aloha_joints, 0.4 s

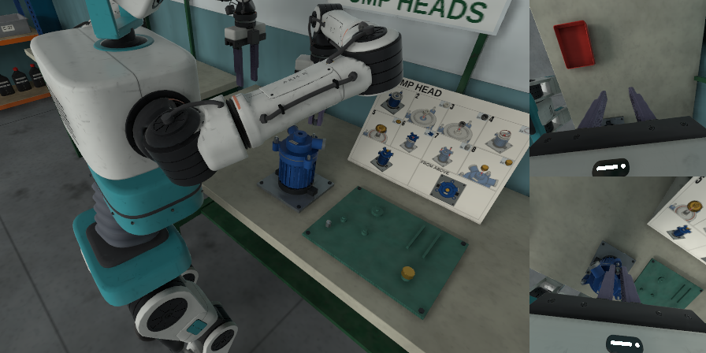R joints 108 21 -102 82 -73 88 -150, 504 -87 196, 0 0 -100, 49 -87 0, 14. L joints 118 40 -111 93 -69 88 -35, 488 216 219, 0 0 -100, 99 12 0, 52. Torso joints 373. Base. Camera -101 -614 625, 49 61 -63, 78 -62 1
[2.068, 0.701, -1.932, 1.615, -1.200, 1.528, -0.616, 0.41, 1.893, 0.370, -1.772, 1.435, -1.266, 1.530, -2.620, 0.11, 0.373, 0.000, 0.000, 0.000]

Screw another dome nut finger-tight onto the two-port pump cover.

[2.068, 0.701, -1.932, 1.615, -1.200, 1.528, -0.616, 0.41, 1.870, 0.375, -1.782, 1.451, -1.287, 1.506, -2.614, 0.00, 0.373, 0.000, 0.000, 0.000]
